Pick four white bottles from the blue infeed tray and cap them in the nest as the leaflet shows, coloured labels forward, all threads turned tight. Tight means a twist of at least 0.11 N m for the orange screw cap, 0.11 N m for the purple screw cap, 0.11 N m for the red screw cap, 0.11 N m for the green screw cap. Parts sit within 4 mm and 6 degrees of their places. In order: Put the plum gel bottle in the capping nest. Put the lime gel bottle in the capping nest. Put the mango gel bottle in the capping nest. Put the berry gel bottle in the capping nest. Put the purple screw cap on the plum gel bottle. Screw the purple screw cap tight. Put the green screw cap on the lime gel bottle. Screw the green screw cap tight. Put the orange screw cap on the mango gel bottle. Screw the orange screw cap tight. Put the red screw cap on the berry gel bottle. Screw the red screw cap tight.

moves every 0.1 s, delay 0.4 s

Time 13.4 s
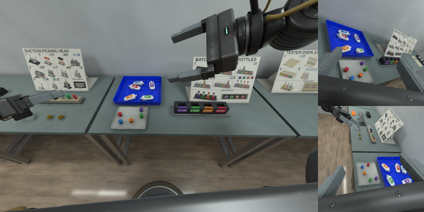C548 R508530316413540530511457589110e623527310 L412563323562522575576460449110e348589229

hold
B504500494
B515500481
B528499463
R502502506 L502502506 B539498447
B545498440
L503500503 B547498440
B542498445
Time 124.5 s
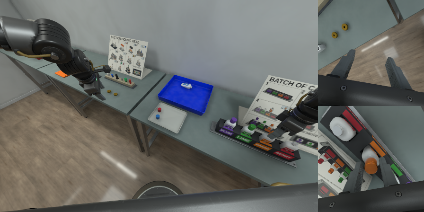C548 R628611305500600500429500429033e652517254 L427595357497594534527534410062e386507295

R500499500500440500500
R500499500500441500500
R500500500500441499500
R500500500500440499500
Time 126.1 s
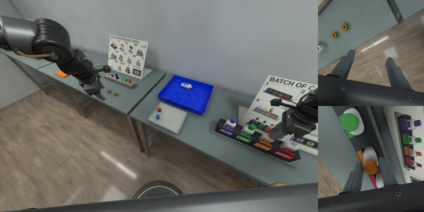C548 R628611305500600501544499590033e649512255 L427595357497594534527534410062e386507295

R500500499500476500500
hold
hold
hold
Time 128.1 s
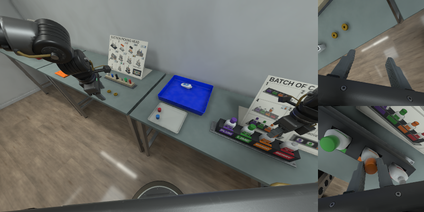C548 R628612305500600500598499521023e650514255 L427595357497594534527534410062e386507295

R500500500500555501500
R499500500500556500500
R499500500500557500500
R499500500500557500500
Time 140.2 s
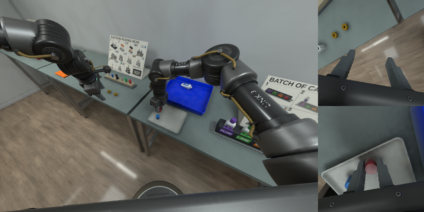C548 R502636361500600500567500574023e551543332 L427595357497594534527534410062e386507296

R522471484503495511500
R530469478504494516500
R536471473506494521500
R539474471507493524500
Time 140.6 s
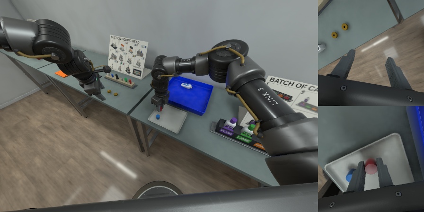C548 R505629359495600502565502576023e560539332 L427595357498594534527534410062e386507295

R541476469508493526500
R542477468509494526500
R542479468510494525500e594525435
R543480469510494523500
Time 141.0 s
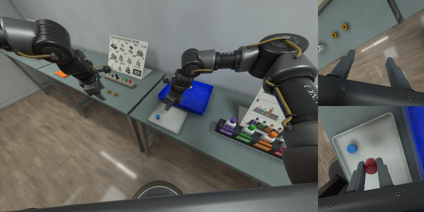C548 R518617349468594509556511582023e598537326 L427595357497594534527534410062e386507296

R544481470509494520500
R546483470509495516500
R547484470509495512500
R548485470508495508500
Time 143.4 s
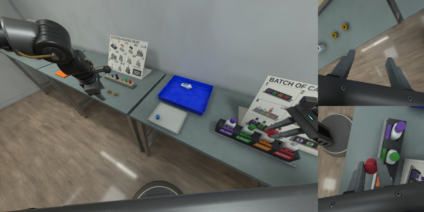C548 R613596299462592509509494599023e660543236 L427595357497594534527534410062e386507295

R540505494498494485500e493468497
R553507493497492480500e489457499
R553509495497492481500e487456503
R546509498498493485500e486460505
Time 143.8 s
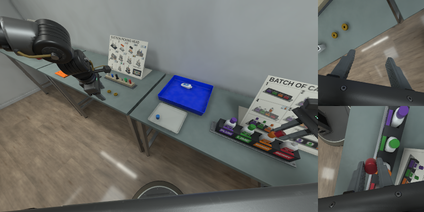C548 R620597297472596506505495600023e659535235 L427595357497594534527534410062e386507296

R533508500499495491500e488470505
R519506500500497495500e492481504
R508503500e496491501
hold
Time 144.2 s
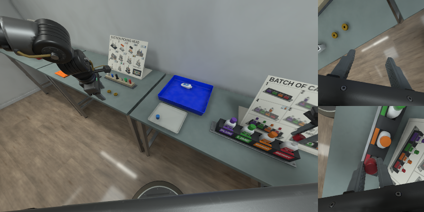C548 R641600295496600500493499600023e654518236 L427595357497594534527534410062e386507296

hold
hold
R500507499e499497503
R500514499e498496506
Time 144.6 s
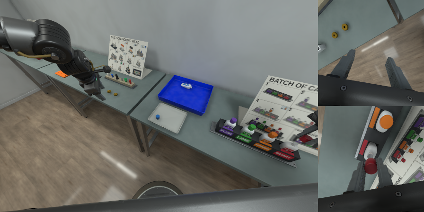C548 R646602296500600500490500599023e651513237 L427595357497594534527534410062e386507296

R499519500e501502506
R499519500
R500515500
R500509499500502500500
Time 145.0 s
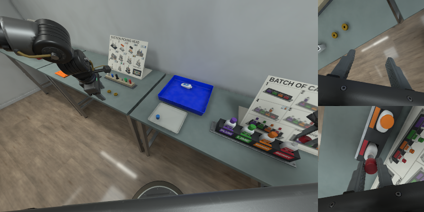C548 R646606295500600500490500599023e651512238 L427595357497594534527534410062e386507296

R499504500500513500500
R499502500500527500500
R500502500500543500500
R500502500500554501500
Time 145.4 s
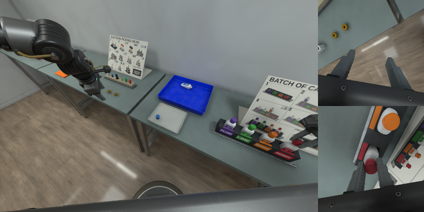C548 R646611295500600500491500600023e652515240 L427595357497594534527534410062e385507296

R500502500500559501500
R500502500500560500500
R500502500500561500500
R500502500500558500500
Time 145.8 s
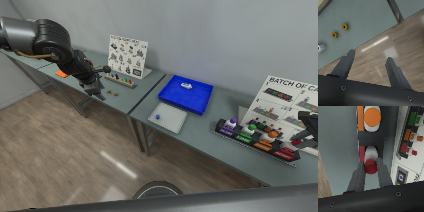C548 R646611295500600500546500589023e653517239 L427595357497594534527534410062e386507296

R500502500500544500500
R500502500500530501500
R500502500500522501500
R500502500500520500500
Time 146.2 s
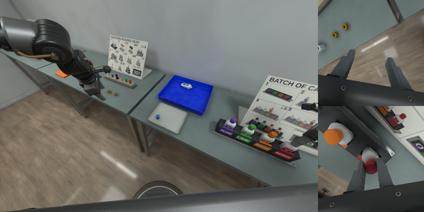C548 R646611295501600500597499524023e654519239 L427595357497594534527534410062e386507296

R500502500500520500500e497493503
R500502500500523500500
R500502500500537500500
R500502500500551501500
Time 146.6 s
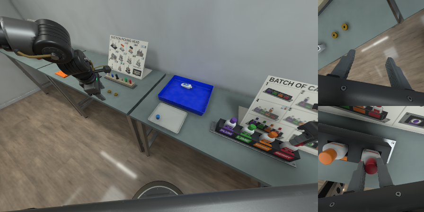C548 R646611296500600500599500487023e654520239 L427595357497594534527534410062e386507296

R500502500500559501500
R500502500500560500500
R500502500500560500500
R500502500500560500500e499497501
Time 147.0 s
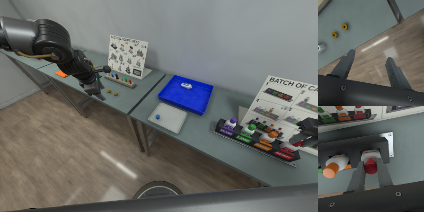C548 R646611295500600500580500440023e654519239 L427595357497594534527534410062e386507296

R500502500500561501500e497491502
R500502500500560500500
R500502500500560500500
R500502500500560500500
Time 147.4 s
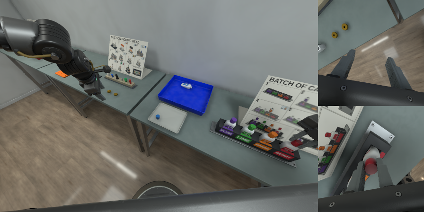C548 R646611295500600500506500400023e654520239 L427595357497594534527534410062e386507296

R500502500500561500500
R500502500500561500500e501502499
R500502500500560500500e497493501
R500502500500560500500
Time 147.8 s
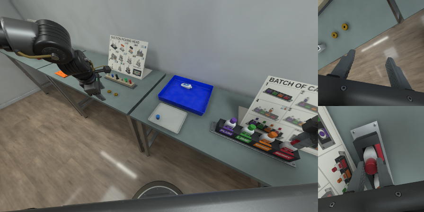C548 R646612295500600500427500431023e654520239 L427595357497594534527534410062e386507296

R499502500500560500500
R500502500500558500500
R500502500500549501500
R500502500500537501500
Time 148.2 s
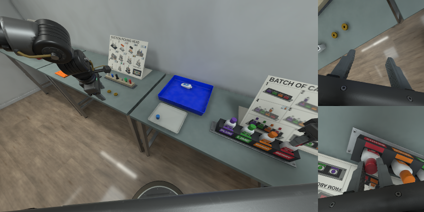C548 R646611295500600500401500512023e654518239 L427595357497594534527534410062e386507296

R500502500500521500500
R500502500500508500500
hold
hold
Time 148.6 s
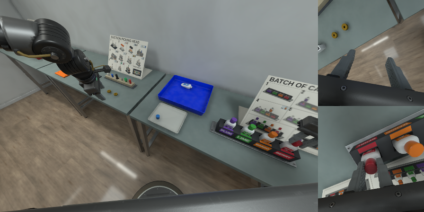C548 R646612295500600500432500574023e655520239 L427595357497594534527534410062e386507296

R500500500
hold
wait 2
R500500500500500500510
R500500500500500500509
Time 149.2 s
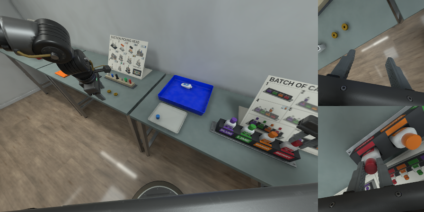C548 R646612295500600500438500578023e654521239 L427595357497594534527534410062e386507295

hold
hold
R500500500500499500500
R500500500500490500500
R500500500500476500500
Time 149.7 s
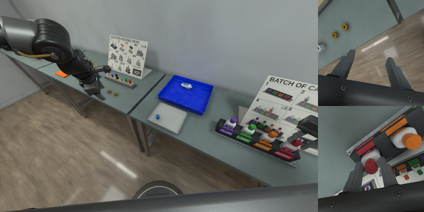C548 R646612295500600500438500578032e654521239 L427595357497594534527534410062e386507295

R500500500500461500500
R500500500500449500500
R500500500500443500500
R500500500500440500500
R500500500500440500500
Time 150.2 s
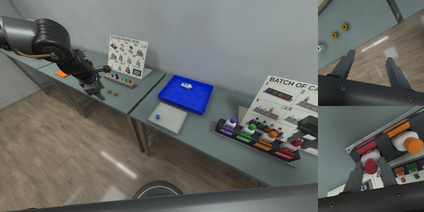C548 R646612295500600500421500561032e654520239 L427595357497594534527534410062e386507295

R500500500500440500500
R500499500500441500500
R500499500500441500500
R500500500500441500500
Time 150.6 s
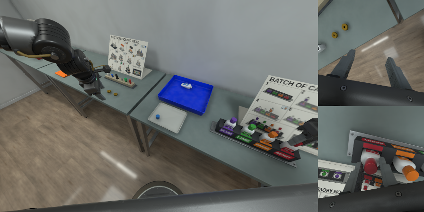C548 R646612295500600500404500472032e654518240 L427595357497594534527534410062e386507295

R500500500501441500500
R500500500501441500500
R500500499500440500500
R499500499500441500500
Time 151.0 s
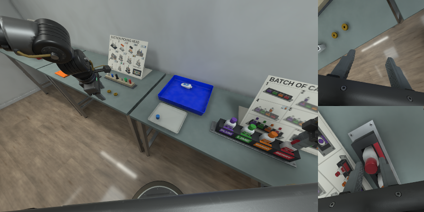C548 R646612295500600500450500414032e653516241 L427595357497594534527534410062e386507295

R499500500500441500500
R500500500500442499500
R500499500500441500500
R500499500500441500500e495490503
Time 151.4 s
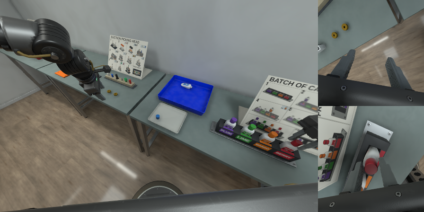C548 R646612295500600500533500406032e652514241 L427595357497594534527534410062e386507296

R500500500500442500500
R500500500500449500500
R500500500500460500468
R500500500500477500500
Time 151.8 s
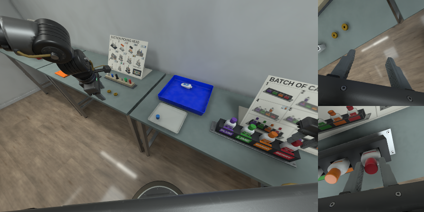C548 R646612295500600500593500464032e650510242 L427595357497594534527534410062e386507295

R500500500500491500500
hold
hold
hold
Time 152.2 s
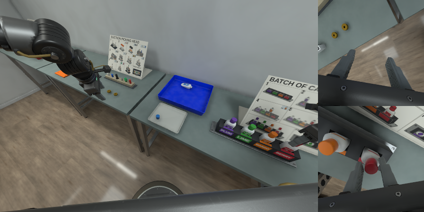C548 R646612295501600500596500529032e649509243 L427595357497594534527534410062e386507295

hold
R500500500501510500500
R500500500501522500500
R500500500500535500500
R500500500500547500500
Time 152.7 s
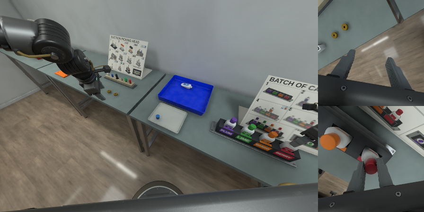C548 R646612295500600500595500533023e649509243 L427595357497594534527534410062e386507295

R500500500500552500500
R500500500500553500500
R500500500500553500500
R500500500500554500500
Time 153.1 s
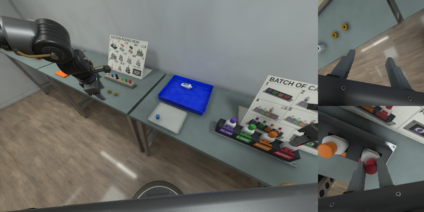C548 R646612295500600500600500495023e650510242 L427595357497594534527534410062e386507296

R500500500500554500500
R500500500500553500500
R500500500500553500500
R500500500500553500500
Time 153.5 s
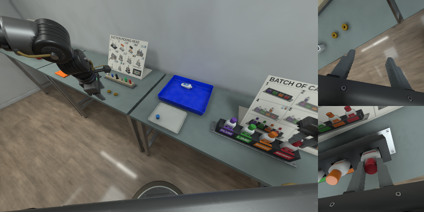C548 R646612295500600500568500427023e651513241 L427595357497594534527534410062e386507295

R500500500500554500500
R500500500500554500500
R499501500500553500500
R499501500500553500500
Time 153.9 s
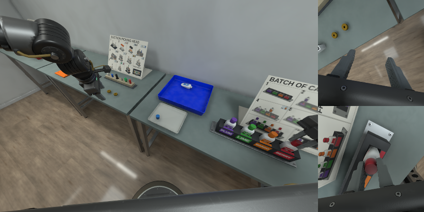C548 R646612295500600500496500400023e652515240 L427595357497594534527534410062e386507295

R500501500500554500500
R500500500500552500500
R500500500500546500500
R500500500500536500500
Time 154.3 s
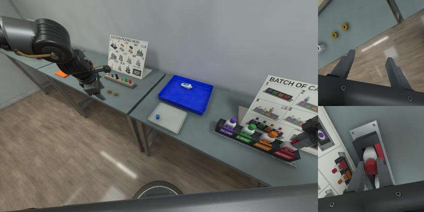C548 R646612295500600500427500432023e653518240 L427595357497594534527534410062e386507295

R500500500500527500500
R500500500500522500500
R500500500500519500500
R500500500500519500500
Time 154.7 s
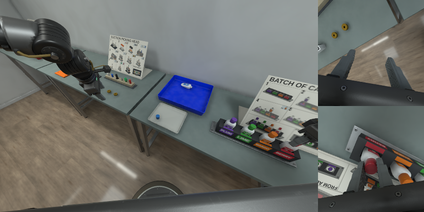C548 R646612295500600500400500500023e654520239 L427595357497594534527534410062e386507295

R500500500500516500500
R500500500500511500500
R500500500500507500500
R500500500500506500500
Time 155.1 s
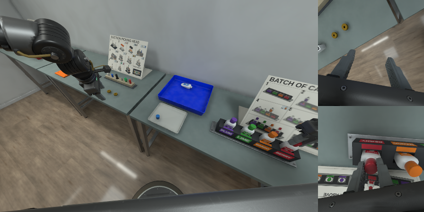C548 R646612295500600500403500526023e654521239 L427595357497594534527534410062e386507295

R500500499500507500500
R500500499500507500500
R500500500500507500500
R500500500500498500500
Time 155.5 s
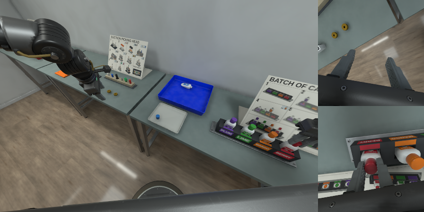C548 R646612295500600500408500540023e655521239 L427595357497594534527534410062e386507295

hold
hold
hold
hold
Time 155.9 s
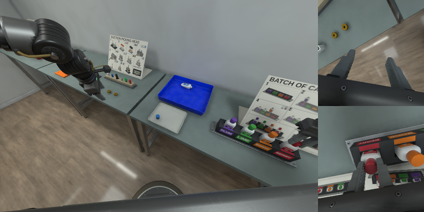C548 R646612295500600500412500547023e655521239 L427595357497594534527534410062e386507296

R500499500500500500527
hold
hold
hold
hold
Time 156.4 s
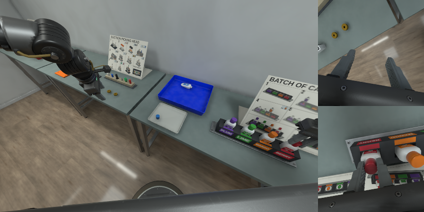C548 R646612295500600500410500544026e655521239 L427595357497594534527534410062e386507295

hold
R500499500
R500495500e497493500
R500488499e493482499
R500479498501500498500e490475495
R501470496503500496500e488474488
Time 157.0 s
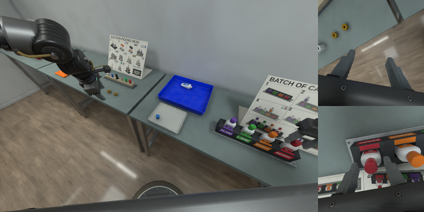C548 R646612295500600500410500544050e655521239 L427595357497594534527534410062e386507295

R502463493504500495500
R504460487505500493500
R507462480507500491500
R509466473507500490500
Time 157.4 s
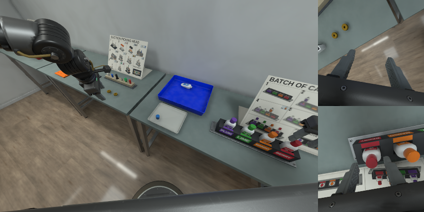C548 R646604295503600502410502544050e651512236 L427595357497594534527534410062e386507295

R509474470506500491500
R508481472505500493500
R506488480504500495500e489502469
R503493489502500497500e496505482
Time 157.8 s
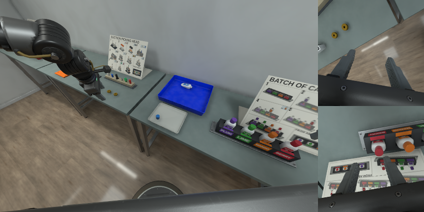C548 R649588287515598511411509544050e643502221 L427595357497594534527534410062e386507296

R502497496e499503494
Re500501500
hold
R499500500
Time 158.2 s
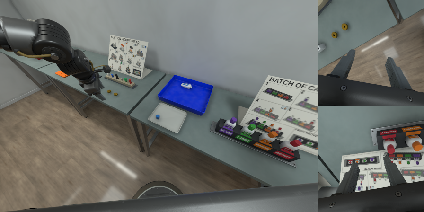C548 R651582278523596517412513545050e638502207 L427595357497594534527534410062e386507296

hold
hold
hold
hold
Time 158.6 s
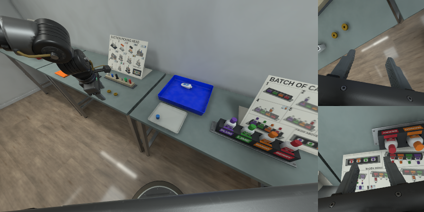C548 R651582278523596517412514545050e638502207 L427595357497594534527534410062e386507295

hold
hold
hold
hold
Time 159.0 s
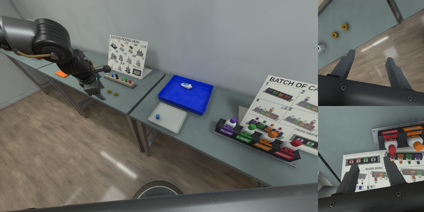C548 R651582278523596517412514545050e638502207 L427595357497594534527534410062e386507295

hold
hold
hold
hold
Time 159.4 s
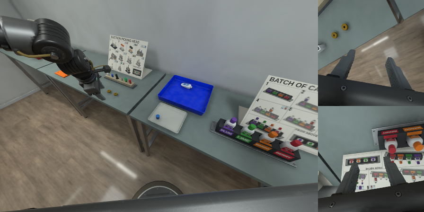C548 R651582278523596517412514545050e638502207 L427595357497594534527534410062e386507295

done
